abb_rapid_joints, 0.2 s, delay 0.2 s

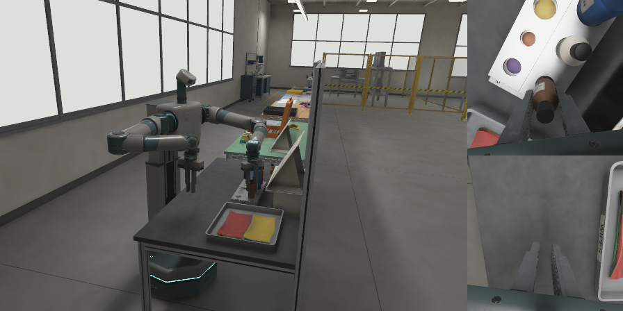R joints 84 78 -85 127 -92 90 -47, 438 -426 158, 0 0 -100, 100 9 -1, 20. L joints 86 3 -97 77 -93 82 -141, 624 -86 90, 0 0 -100, 58 82 0, 37. Torso joints 737. Base. Camera 1399 -1708 832, -46 84 -29, 87 49 3
T_ROB_R: MoveAbsJ [83.8,78.5,-85.3,127.0,-92.0,90.0,-46.9], vmax, fine, tool0;
T_ROB_R: g_MoveTo 20.2;
T_ROB_L: MoveAbsJ [85.8,2.9,-96.6,76.8,-92.7,82.3,-141.0], vmax, fine, tool0;
T_ROB_L: g_MoveTo 36.8;
Set_torso [736.6];
Set_base [0.0,0.0,0.0];

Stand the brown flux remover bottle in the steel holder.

T_ROB_L: MoveAbsJ [85.3,3.1,-96.9,77.1,-93.2,81.8,-140.8], vmax, fine, tool0;
T_ROB_L: g_MoveTo 31.3;
Set_base [0.0,-0.1,0.0];
